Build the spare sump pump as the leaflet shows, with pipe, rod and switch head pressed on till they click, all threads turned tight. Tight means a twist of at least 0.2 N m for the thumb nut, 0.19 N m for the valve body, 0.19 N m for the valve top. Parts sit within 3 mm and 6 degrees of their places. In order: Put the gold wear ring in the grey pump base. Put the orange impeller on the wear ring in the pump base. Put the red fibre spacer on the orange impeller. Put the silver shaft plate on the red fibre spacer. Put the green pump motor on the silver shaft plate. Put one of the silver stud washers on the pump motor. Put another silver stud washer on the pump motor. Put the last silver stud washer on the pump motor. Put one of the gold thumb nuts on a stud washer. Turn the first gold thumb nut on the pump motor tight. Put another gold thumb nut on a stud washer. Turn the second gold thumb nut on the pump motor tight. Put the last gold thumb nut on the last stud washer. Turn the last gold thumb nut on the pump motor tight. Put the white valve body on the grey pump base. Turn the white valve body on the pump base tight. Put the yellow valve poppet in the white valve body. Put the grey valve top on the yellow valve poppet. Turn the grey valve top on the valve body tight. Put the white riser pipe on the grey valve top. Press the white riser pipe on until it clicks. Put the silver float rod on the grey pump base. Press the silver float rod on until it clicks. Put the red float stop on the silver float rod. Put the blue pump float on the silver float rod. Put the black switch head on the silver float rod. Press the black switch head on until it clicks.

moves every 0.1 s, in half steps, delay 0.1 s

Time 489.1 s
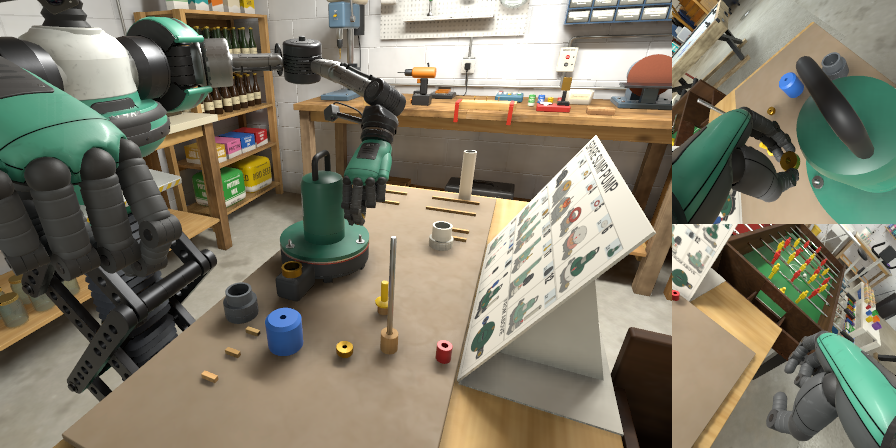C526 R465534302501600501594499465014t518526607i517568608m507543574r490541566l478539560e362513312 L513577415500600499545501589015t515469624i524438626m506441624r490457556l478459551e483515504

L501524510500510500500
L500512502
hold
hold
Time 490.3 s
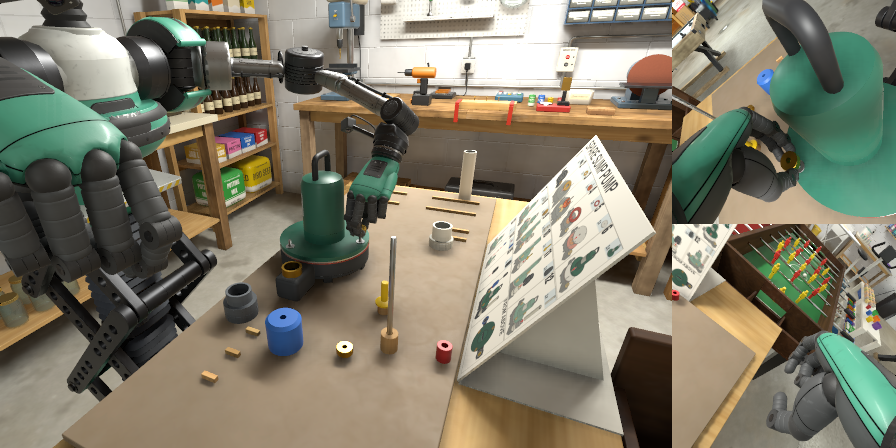C526 R465534302501600501594499465014t518526607i517568608m507543574r490541566l478539560e362513312 L513584417494600504551500586015t515469624i524438626m507440625r490457556l478459551e484518499

L500506502
hold
hold
hold
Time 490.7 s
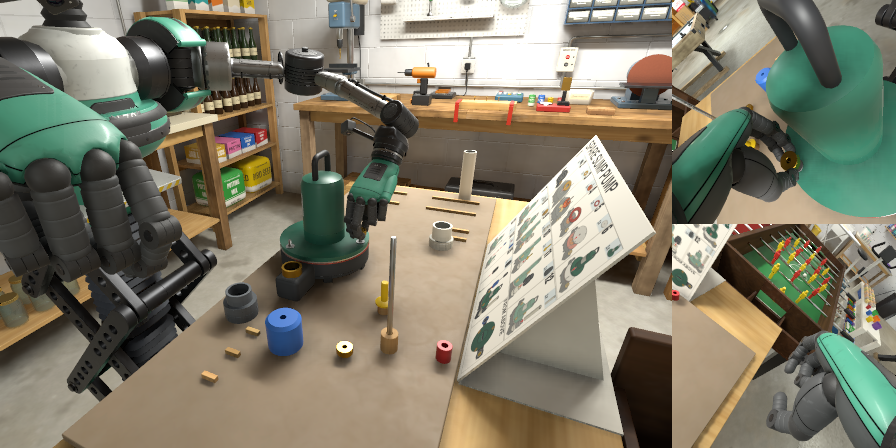C526 R465534302501600501594499465014t518526607i517568608m507543574r490541566l478539560e362513312 L513585417494600504551500586015t515469624i524438626m507440625r490457556l478459551e484519499

hold
hold
L500500502
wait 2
L500506502
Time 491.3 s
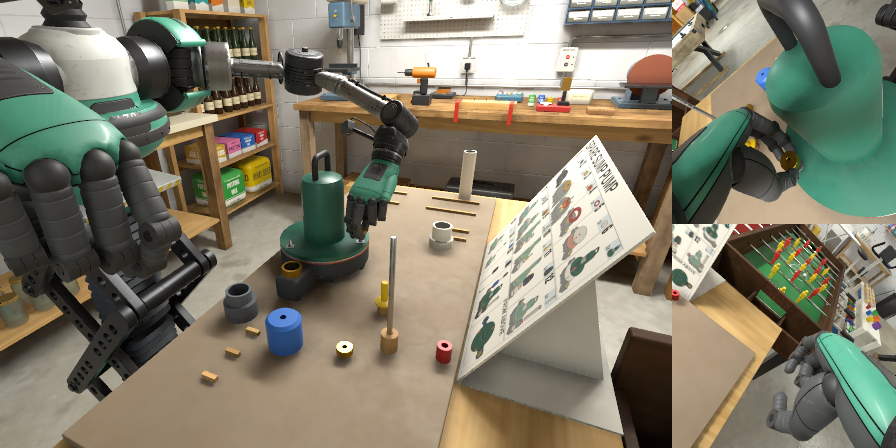C526 R465534302501600501594499465014t518526607i517568608m507543574r490541566l478539560e362513312 L513585417494600504551500586015t515469624i524438626m507440625r490457556l478459551e484519499

L500512502500508500500e502500488
L500510502502546500500e506504446
L498502500502580500500i497516494e507508410
L498500500502562502500
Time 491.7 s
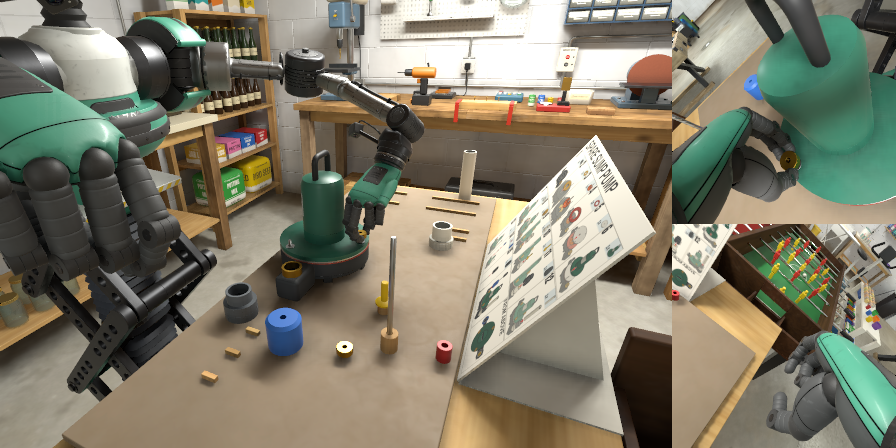C526 R465534302501600501593499465014t518526607i517568608m507543574r490541566l478539560e362513312 L513586417496600506575499566015t515469624i524438626m507440625r490457556l478459551e485520489

hold
L501500504500504500500
hold
hold
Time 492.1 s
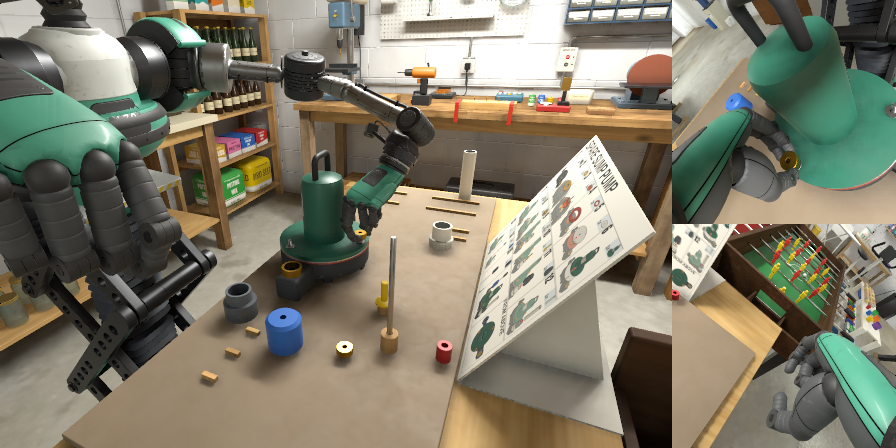C526 R465533302501600501594499465014t518526607i517568608m507543574r490541566l478539560e362514312 L513586417496600506581500558015t515469624i523438626m507440625r490457556l478459551e485520485

Lt503482495i499512496m499507498
Lt501494499i500504499m500502500
Lt500501500i500499500m500499500
Li499499500
Lt500502500i499498500m500498500
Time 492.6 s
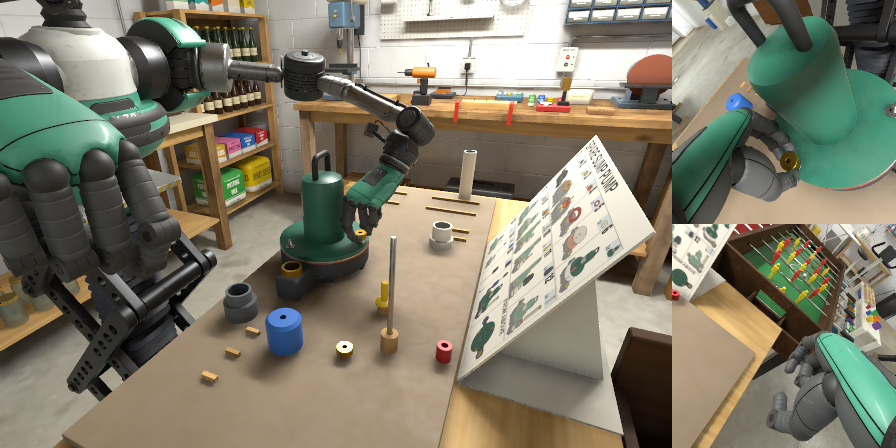C526 R465534302501600501594499465014t518526607i517568608m507543574r490541566l478539560e362514312 L513586417496600506581500558019t515471624i524436626m507438625r490457556l478459551e485520485

Lt500502500i499498500m500498500
Lt500504500i500497500m500497500
Lt500502499m500497499
L498500500m501498499
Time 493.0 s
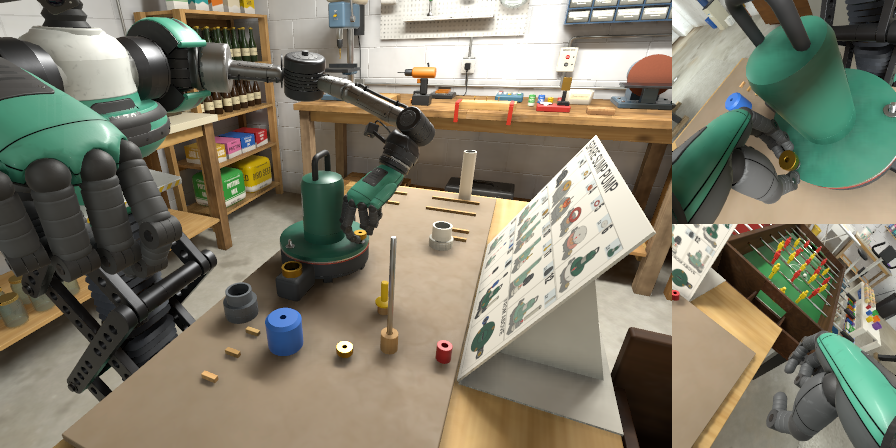C526 R465534302501600501594499465014t518526607i517568608m507543574r490541566l478539560e362514312 L513587417496600507581500558025t515474624i523433626m507435625r490457556l478459551e485520486

hold
L500500500500500502500t500500501m500499500r500501502l500501501
L502498500502502512500m499499501r500504504l501503503
L500498500501496520500i500500499r500501505l501502505
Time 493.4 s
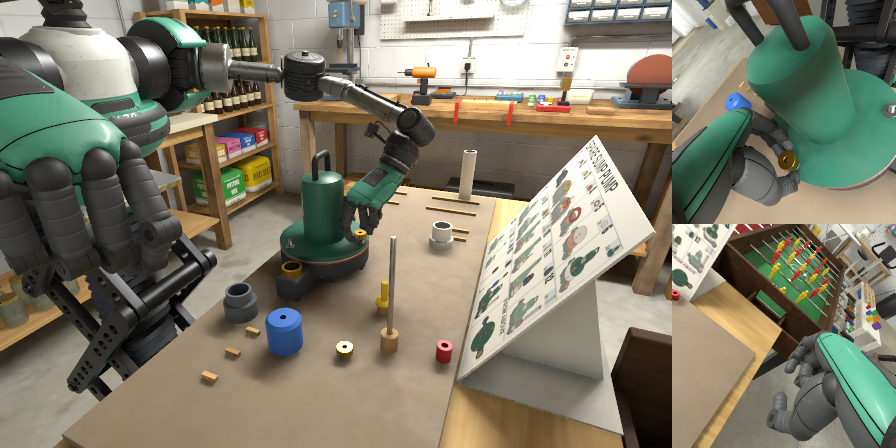C526 R465533302501600501594499465014t518526607i517568608m507543574r490541566l478539560e362514312 L513587417492599507582502558026t515474624i523432626m507433624r490458557l478460552e485521483

L500500498500466516500r500501503
L502500500499436508500r500500502
L501498506498422502500r500500503l500500502e497488604
L499498506498420500500t500497500i501502500m500503500r500501505l500500504
